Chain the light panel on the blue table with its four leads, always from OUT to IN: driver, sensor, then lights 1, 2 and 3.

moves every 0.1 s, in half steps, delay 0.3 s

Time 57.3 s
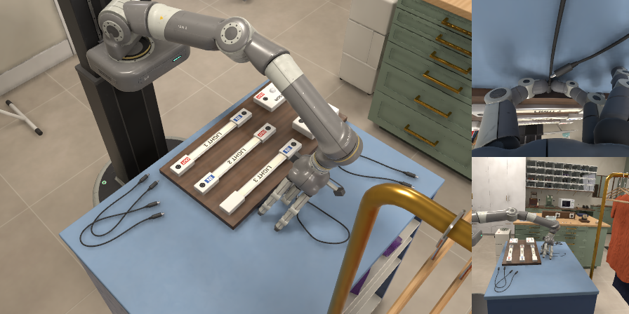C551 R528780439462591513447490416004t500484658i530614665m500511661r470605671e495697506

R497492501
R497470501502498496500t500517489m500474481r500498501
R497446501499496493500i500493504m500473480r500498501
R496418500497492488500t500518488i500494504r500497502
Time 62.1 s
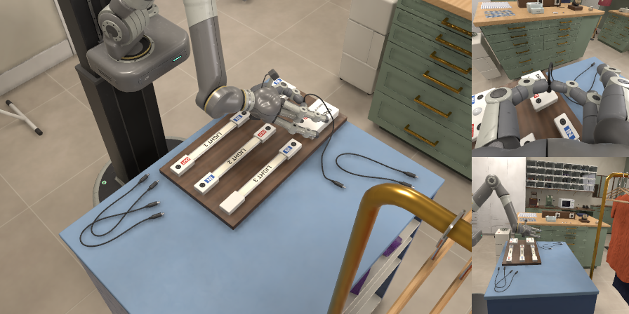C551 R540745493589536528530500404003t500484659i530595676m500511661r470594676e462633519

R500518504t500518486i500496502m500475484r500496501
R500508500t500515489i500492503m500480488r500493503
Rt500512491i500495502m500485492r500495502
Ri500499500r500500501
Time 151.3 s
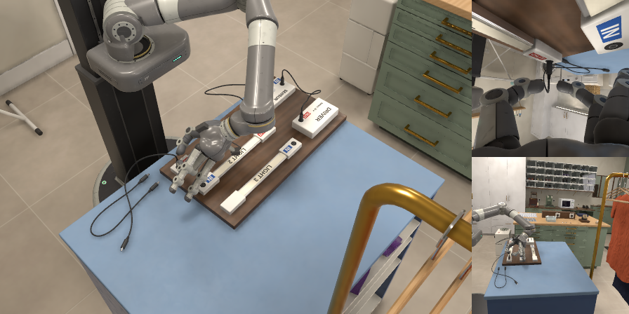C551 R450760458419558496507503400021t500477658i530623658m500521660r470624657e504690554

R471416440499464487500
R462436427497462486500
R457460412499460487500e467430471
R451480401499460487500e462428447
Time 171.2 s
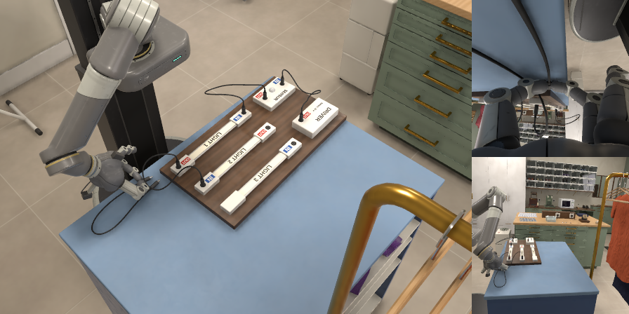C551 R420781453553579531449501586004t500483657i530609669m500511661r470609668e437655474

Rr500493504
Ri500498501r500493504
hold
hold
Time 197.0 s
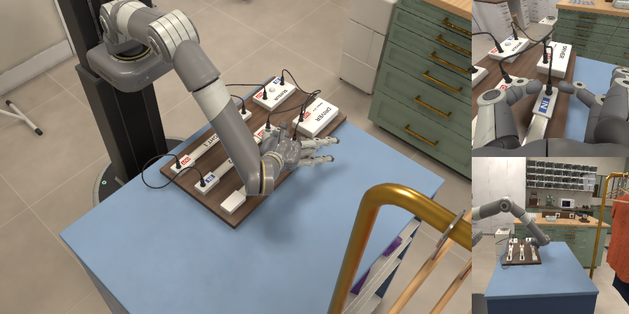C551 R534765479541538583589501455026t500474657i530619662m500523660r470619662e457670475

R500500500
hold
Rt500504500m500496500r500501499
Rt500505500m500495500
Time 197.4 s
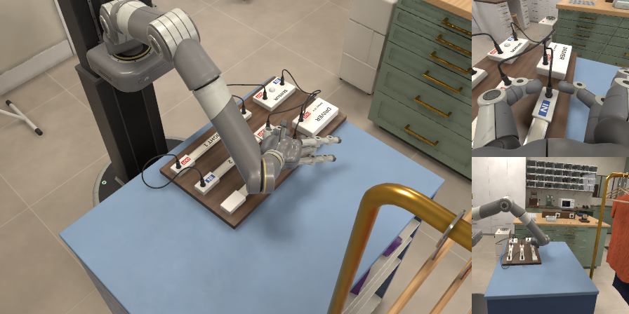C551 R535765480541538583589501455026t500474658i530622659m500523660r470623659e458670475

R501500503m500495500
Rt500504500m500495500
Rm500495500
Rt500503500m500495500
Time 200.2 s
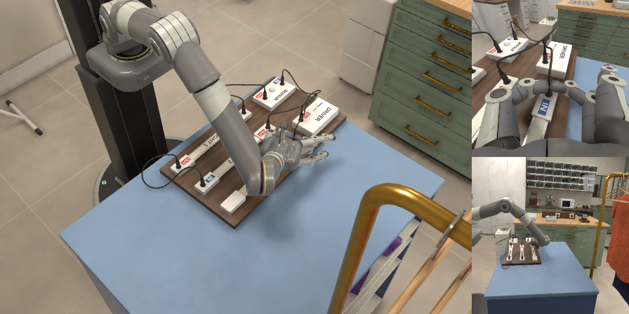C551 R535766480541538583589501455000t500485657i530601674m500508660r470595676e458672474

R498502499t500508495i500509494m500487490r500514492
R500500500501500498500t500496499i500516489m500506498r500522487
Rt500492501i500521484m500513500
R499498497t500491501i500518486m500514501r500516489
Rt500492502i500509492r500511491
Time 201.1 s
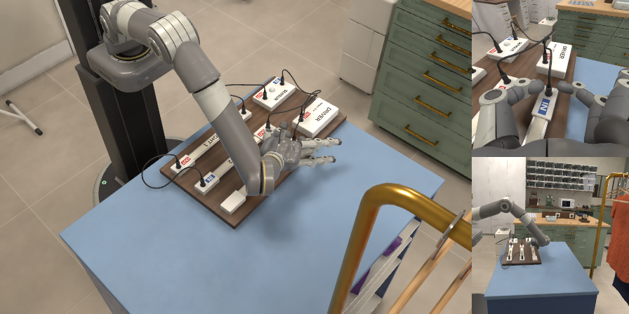C551 R535765480542538583589500455022t500476658i530623658m500522660r470622659e457671474

R490480478
R486466472
R484444471e487474505
R484426476t500496500m500504500
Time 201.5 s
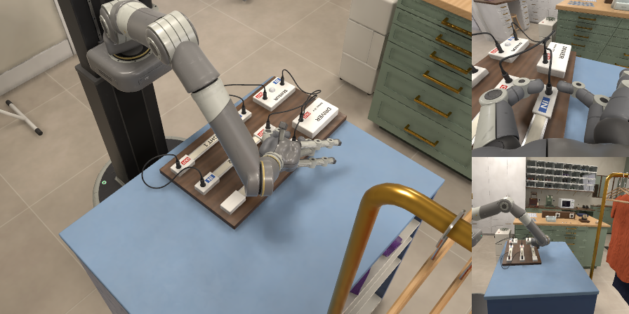C551 R534764478542538583589500455022t500476658i530624657m500522660r470625657e457671474

R486408487495500502500t500487501m500512500
R482396497491500505500t500484506m500519510
R469394506483498508500t500485508e457406549
R455404513475498513500t500491507m500509507e451398564
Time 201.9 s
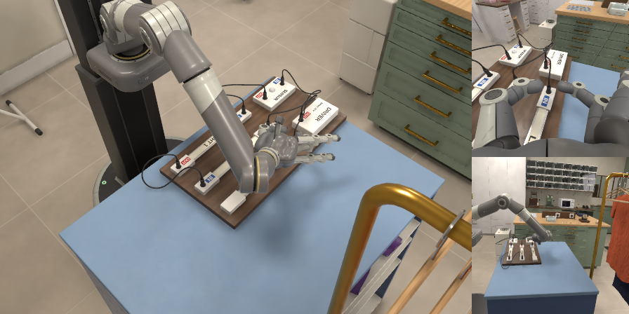C551 R530750472542539582589500455025t500475658i530625657m500523660r470625657e453665475

R445414517467498516500e442396575
R437424521461498520500e428402580
R435432520461500520500e434414587
R440440518463500519500e453430595
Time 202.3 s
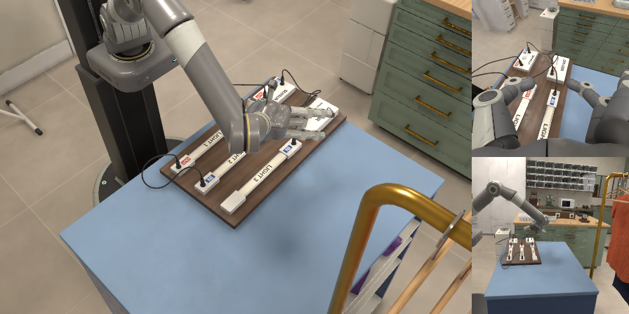C551 R522728473538554575589500454058t500459666i530625657m500541670r470625657e444644486

R454452515471498518500
R470468509480498511500t500499500
R483484504489498506500
R491496501
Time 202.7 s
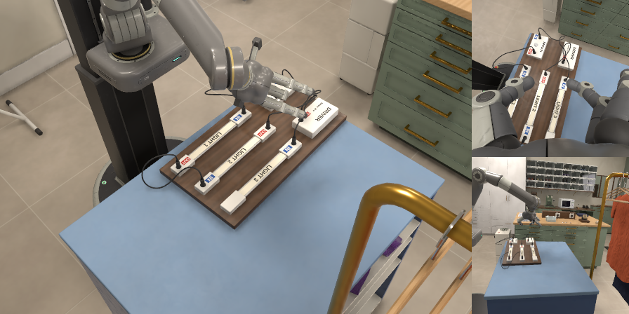C551 R509714477530578555589499454059t500458667i530625657m500541670r470625657e430624506

R500500500
hold
hold
hold
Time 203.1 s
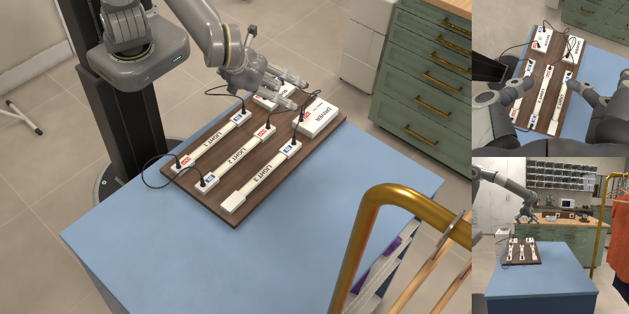C551 R505711478526583549589499455060t500457668i530625657m500541670r470625657e427620515

hold
hold
hold
hold
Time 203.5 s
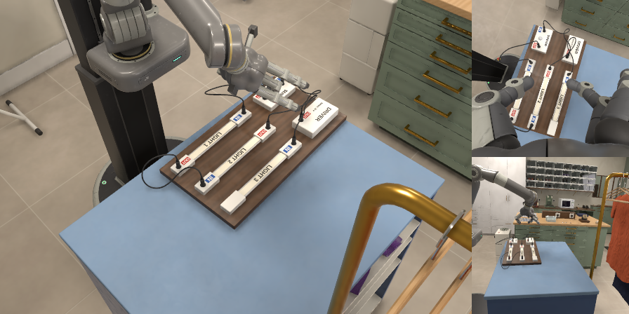C551 R505711478526583550589499455060t500457668i530625657m500541670r470625657e428620514

hold
hold
hold
hold
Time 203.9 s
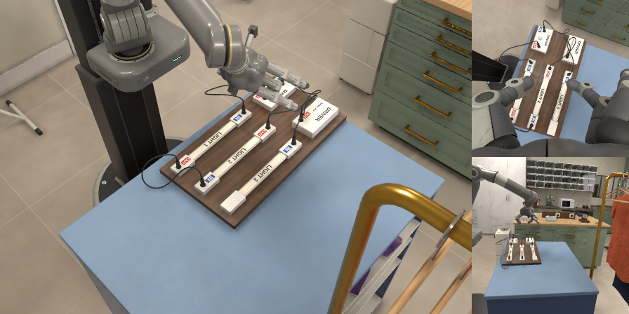C551 R505711478526583550589499455060t500457668i530625657m500541670r470625657e428620514

done
